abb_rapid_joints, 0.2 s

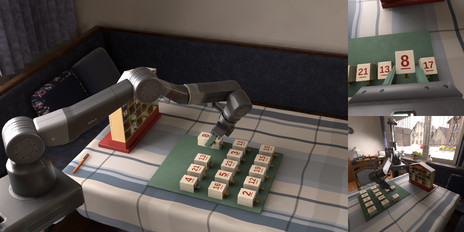R joints 22 85 15 24 101 -131, 710 -236 84, -17 50 -85, 95 33 0, 45. Torso joints 499. Base. Camera -463 -1225 1134, 60 61 -52, 69 -72 -5
MoveAbsJ [22.2,84.6,15.4,23.6,100.9,-131.2], vmax, fine, tool0;
g_MoveTo 44.5;
Set_torso [499.2];
Set_base [0.0,0.0,0.0];

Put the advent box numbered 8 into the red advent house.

MoveAbsJ [19.7,75.5,30.1,23.3,94.4,-131.5], vmax, fine, tool0;
g_MoveTo 41.0;
Set_base [-0.2,0.0,0.0];
